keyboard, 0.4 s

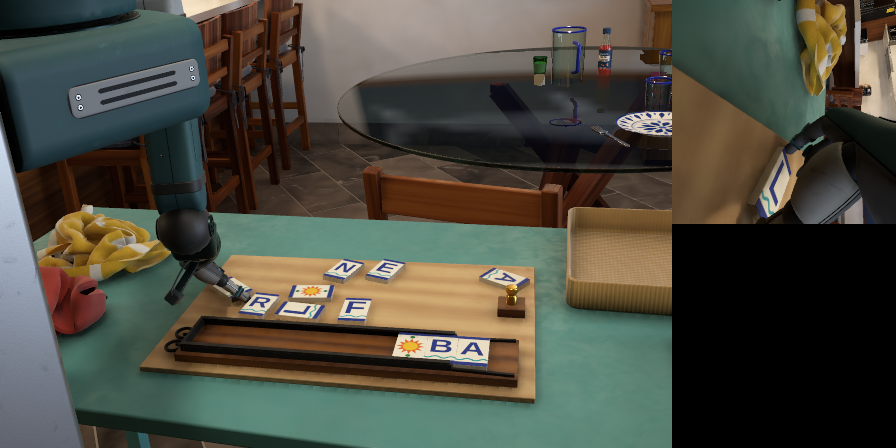R -222 569 1113, 46 81 37, -63 0 78, 58, tips 14 -3 124, 15 97 125, 6 43 72. Base. Camera 590, -3 39 92, 100 7 0

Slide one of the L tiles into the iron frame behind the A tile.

> r14 k1 x6 thumb 0 5 1 index 0 -7 2 middle 0 0 -1
